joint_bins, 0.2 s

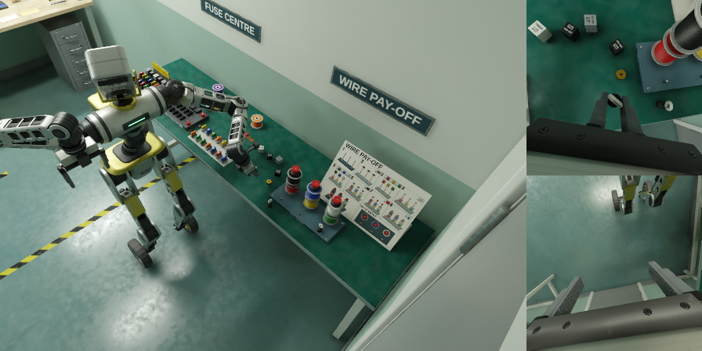R joints -4 128 40 111 -42 102 -138, 296 -274 437, 0 0 -100, 0 100 0, 110. L joints 57 51 -66 105 -135 106 115, 460 333 103, 16 44 -88, 94 -34 0, 21. Torso joints 427. Base. Camera 1181 -411 1315, -43 48 -77, 71 71 4

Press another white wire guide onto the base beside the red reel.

129 128 128 129 128 128 128 255 128 128 128 129 128 128 128 0 128 169 128 128
